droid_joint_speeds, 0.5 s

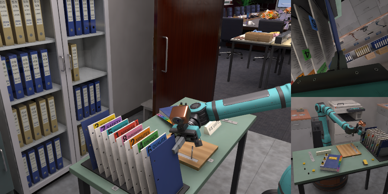R joints -38 -18 128 82 67 -91, 303 442 167, -29 92 -25, -94 -23 24, 3. Base. Camera -248 1011 695, 72 -58 -38, -62 -78 0

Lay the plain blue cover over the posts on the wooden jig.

[0.15, -0.04, -0.06, -0.08, 0.15, 0.09, 1.00, 0.000, 0.000, 0.000]
